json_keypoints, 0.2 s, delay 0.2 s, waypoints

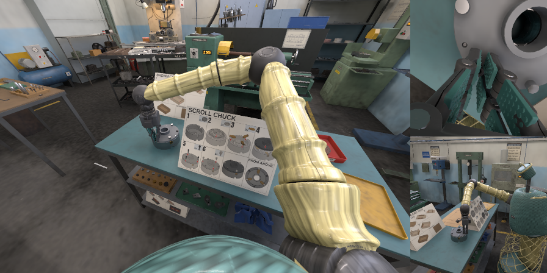R 744 22 83, 1 1 -100, -25 -97 -1, 7. Base. Head -20 40. Camera 129 -30 555, 72 -27 -64, -35 -94 0
{"arm": {"points": [742.6, 20.8, 203.5, 747.0, 35.2, 83.6, 740.2, 8.7, 83.3]}, "base": [0.0, 0.0, 0.000], "head": [-0.356, 0.700]}

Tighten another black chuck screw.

{"arm": {"points": [743.6, 20.6, 204.4, 756.2, 27.6, 84.6, 734.0, 17.2, 84.2]}, "base": [-0.1, 0.1, -0.001]}
